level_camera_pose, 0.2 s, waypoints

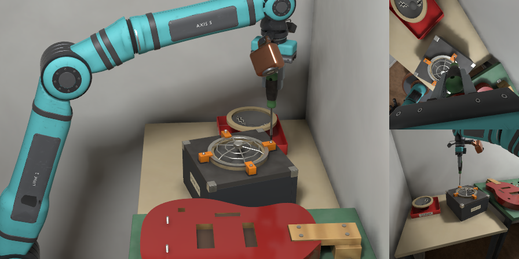R 196 711 1585, 0 100 0, 92 0 -40, 31. Base. Camera 1814, -1 47 88, 100 2 0
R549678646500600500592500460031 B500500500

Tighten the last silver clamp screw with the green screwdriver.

R549677647500600500593500464022
